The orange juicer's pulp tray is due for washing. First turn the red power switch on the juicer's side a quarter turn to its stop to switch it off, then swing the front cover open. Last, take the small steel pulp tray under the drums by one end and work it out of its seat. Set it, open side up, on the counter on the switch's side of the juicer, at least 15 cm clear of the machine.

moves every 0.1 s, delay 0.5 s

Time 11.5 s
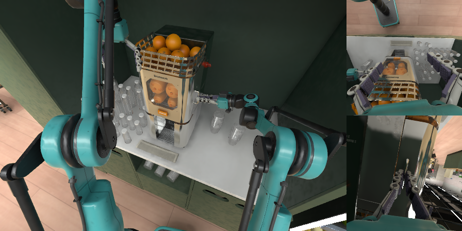C546 R537640413419531549449500414007e562575291 L452577381500600500401500517116e456562290

R448498452
R446499456
R442499458500499500500
R437499460500502500500 L499499498
R433499464500504500500
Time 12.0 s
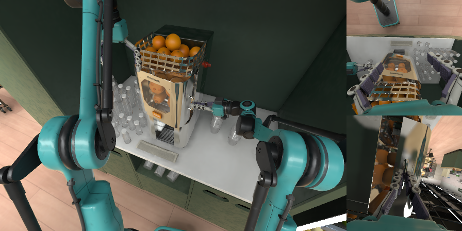C546 R526640398417531546451500413008e557567283 L452576380500600500401500517116e456561289

R432499469500506500500
R432499474500508499500
R432499480500511499500 L500499501
R432500484500514499500
R434500489501516499500
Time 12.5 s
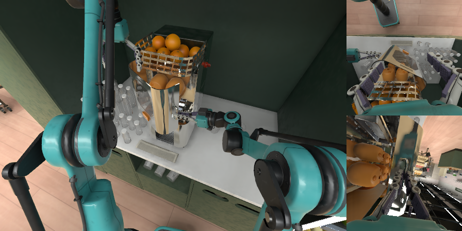C546 R504640380416531545452500412008e548560271 L452577381500600500401500517116e455562290

R437500493500516499500
R445500497500514499500
R453500499500512499500
R462500501500510499500
R467500502500509499500
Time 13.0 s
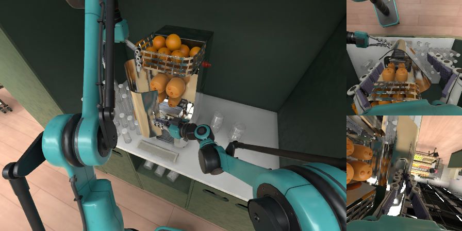C546 R476640371424531557440499420008e540556261 L452576382500600500401500517116e456562292

R470500503500508499500
R471500504500508499500
R471500504500508499500
R470500505500509499500
R466501508499511499500
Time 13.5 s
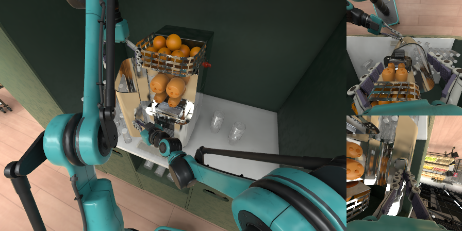C546 R457640369437531571425499434007e533556258 L452577382500600500401500517116e456562292

R461501510499513499500
R454501515499516499500
R450500518499517499500
R454500519499516499500
R463500516499513499500
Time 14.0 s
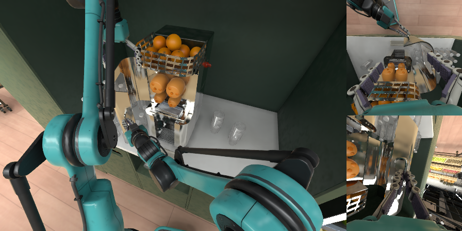C546 R444640370447530579417500444007e526558259 L452577382500600500401500517116e456562291

R479500511
R491500505499504499500
hold
hold
hold
